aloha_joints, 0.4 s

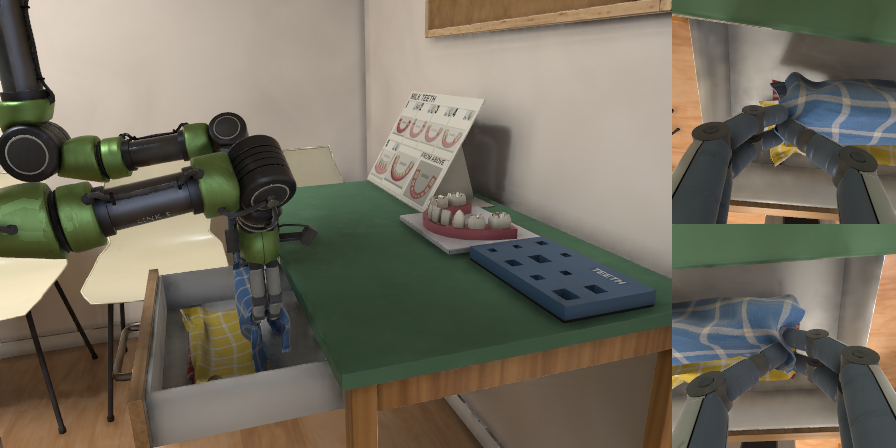R joints -5 -7 104 40 -93 98, 415 -121 789, -1 0 -100, 2 -100 0, 0, tips 0 -6 141, 12 7 144, -12 7 145. L joints -6 -7 104 39 -91 101, 413 113 787, -1 0 -100, 2 -100 0, 0, tips 0 4 142, 12 -5 145, -12 -7 145. Torso joints 642. Base. Camera 333 -838 1147, 26 92 -30, 96 -28 -4
[-0.113, -0.127, 1.819, 0.687, -1.583, 1.756, 0.00, 0.000, 0.004, 0.142, 0.012, -0.005, 0.145, -0.012, -0.007, 0.145, -0.086, -0.117, 1.814, 0.700, -1.627, 1.706, 0.00, 0.000, -0.006, 0.141, 0.012, 0.007, 0.144, -0.012, 0.007, 0.145, 0.642, 0.000, 0.000, 0.000]

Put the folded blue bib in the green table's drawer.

[-0.124, -0.200, 1.851, 0.684, -1.547, 1.740, 0.00, 0.000, -0.010, 0.134, 0.012, 0.007, 0.139, -0.012, 0.006, 0.139, -0.091, -0.200, 1.864, 0.696, -1.601, 1.690, 0.00, 0.000, 0.007, 0.135, 0.012, -0.004, 0.139, -0.012, -0.004, 0.139, 0.642, 0.000, 0.000, 0.000]
